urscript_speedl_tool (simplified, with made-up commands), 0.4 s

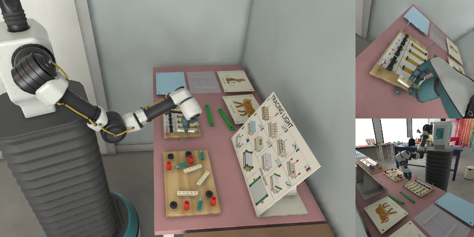R 44 849 991, 0 100 2, 3 -2 100, 10, tips 15 33 124, 24 58 125, 6 57 125, -10 42 56, -22 41 51. Base. Camera 906, 0 62 78, 100 -1 0

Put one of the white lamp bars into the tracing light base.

speedl(in_tool([-0.017, 0.116, 0.034, -0.01, 0.00, -0.18]), a=5)
rq_move(254)
set_thumb([-0.002, -0.002, 0.002])
set_index([0.000, 0.000, 0.000])
set_middle([0.000, 0.000, 0.000])
set_ring([0.000, 0.000, 0.000])
set_little([0.000, 0.000, 0.000])
set_base([0.000, 0.000, 0.000])
